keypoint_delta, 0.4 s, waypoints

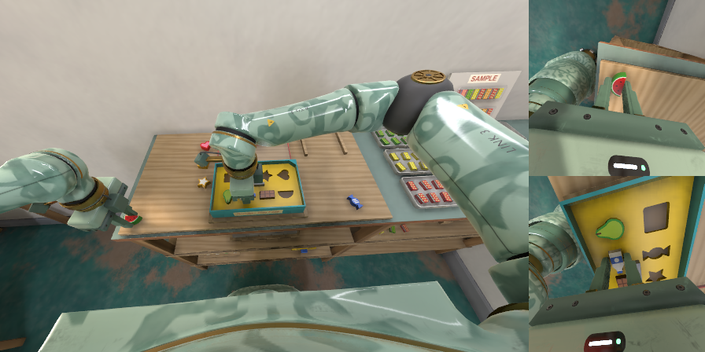R -49 422 225, 0 100 0, -7 0 100, 25. L -359 452 168, 0 100 0, -2 0 100, 20. Base. Camera 488, 0 83 56, 100 0 0

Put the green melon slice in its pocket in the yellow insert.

R520470500 L560450510500500495500500505 B500500500
